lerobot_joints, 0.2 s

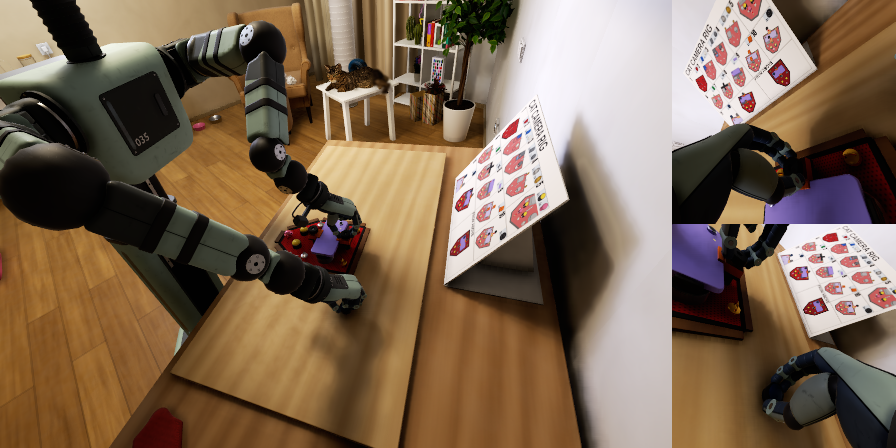R joints 100 22 30 82 1 0 -62, 579 -129 30, -1 1 -100, 77 64 0, 17, tips 12 23 104, 21 52 105, 6 54 105, -8 36 47. L joints 103 -9 46 85 66 14 36, 527 42 67, 0 0 -100, -87 -50 1, 16, tips 13 -25 104, 21 -53 105, 5 -54 105, -8 -34 53. Torso joints 774. Base. Camera 743 -467 590, -32 68 -66, 94 33 -11
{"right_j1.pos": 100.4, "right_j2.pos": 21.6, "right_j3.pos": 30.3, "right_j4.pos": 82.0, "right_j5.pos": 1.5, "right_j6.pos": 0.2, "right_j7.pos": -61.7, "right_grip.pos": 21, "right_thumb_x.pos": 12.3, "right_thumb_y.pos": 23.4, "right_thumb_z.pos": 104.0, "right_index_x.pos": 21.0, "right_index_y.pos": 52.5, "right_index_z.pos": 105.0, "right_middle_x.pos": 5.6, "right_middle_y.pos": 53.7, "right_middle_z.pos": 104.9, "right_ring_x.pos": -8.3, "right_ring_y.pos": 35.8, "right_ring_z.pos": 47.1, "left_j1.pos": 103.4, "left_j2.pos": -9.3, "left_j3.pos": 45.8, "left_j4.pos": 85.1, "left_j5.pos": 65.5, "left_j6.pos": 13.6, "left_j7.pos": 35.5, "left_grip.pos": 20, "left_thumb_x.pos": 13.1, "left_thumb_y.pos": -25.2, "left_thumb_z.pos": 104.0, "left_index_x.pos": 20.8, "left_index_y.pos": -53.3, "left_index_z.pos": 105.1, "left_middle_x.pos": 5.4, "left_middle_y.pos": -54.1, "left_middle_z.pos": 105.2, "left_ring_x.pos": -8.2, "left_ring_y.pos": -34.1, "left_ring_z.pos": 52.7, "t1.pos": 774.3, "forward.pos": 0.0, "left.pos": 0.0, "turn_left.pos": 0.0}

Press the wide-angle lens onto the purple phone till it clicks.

{"right_j1.pos": 100.4, "right_j2.pos": 21.6, "right_j3.pos": 30.3, "right_j4.pos": 82.0, "right_j5.pos": 1.5, "right_j6.pos": 0.3, "right_j7.pos": -61.6, "right_grip.pos": 3, "right_thumb_x.pos": 15.2, "right_thumb_y.pos": 47.4, "right_thumb_z.pos": 95.0, "right_index_x.pos": 18.4, "right_index_y.pos": 40.0, "right_index_z.pos": 100.2, "right_middle_x.pos": 4.6, "right_middle_y.pos": 42.7, "right_middle_z.pos": 99.9, "right_ring_x.pos": -8.3, "right_ring_y.pos": 35.9, "right_ring_z.pos": 47.1, "left_j1.pos": 106.0, "left_j2.pos": -5.5, "left_j3.pos": 43.4, "left_j4.pos": 91.9, "left_j5.pos": 56.6, "left_j6.pos": 19.1, "left_j7.pos": 25.2, "left_grip.pos": 2, "left_thumb_x.pos": 15.6, "left_thumb_y.pos": -50.3, "left_thumb_z.pos": 93.2, "left_index_x.pos": 18.3, "left_index_y.pos": -39.6, "left_index_z.pos": 100.1, "left_middle_x.pos": 4.3, "left_middle_y.pos": -41.1, "left_middle_z.pos": 99.2, "left_ring_x.pos": -8.2, "left_ring_y.pos": -34.1, "left_ring_z.pos": 51.1, "t1.pos": 774.4, "forward.pos": 0.0, "left.pos": 0.0, "turn_left.pos": 0.0}
